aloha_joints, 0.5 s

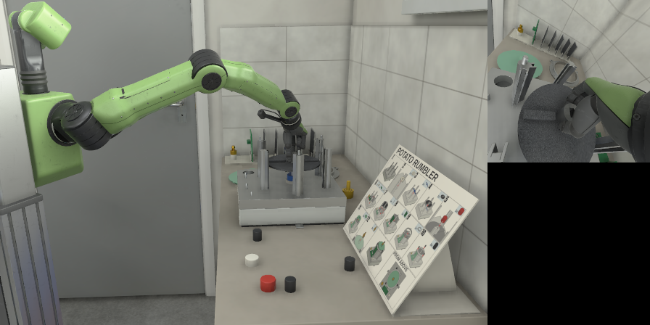R joints -49 134 63 32 128, 608 -500 938, 0 -1 -100, 99 12 0, 31, tips 16 25 124, 24 70 125, 7 71 125, -10 42 56. Torso joints 573. Base. Camera -668 -1114 1360, 81 51 -30, 53 -85 -2
[-0.864, 2.337, 1.104, 0.558, 2.239, 0.32, 0.016, 0.025, 0.124, 0.024, 0.070, 0.125, 0.007, 0.071, 0.125, -0.010, 0.042, 0.056, 0.573, 0.000, 0.000, 0.000]

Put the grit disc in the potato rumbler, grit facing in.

[-0.857, 2.335, 1.106, 0.561, 2.236, 0.17, 0.020, 0.067, 0.103, 0.021, 0.047, 0.118, 0.005, 0.048, 0.115, -0.010, 0.043, 0.055, 0.560, 0.000, 0.000, -0.001]
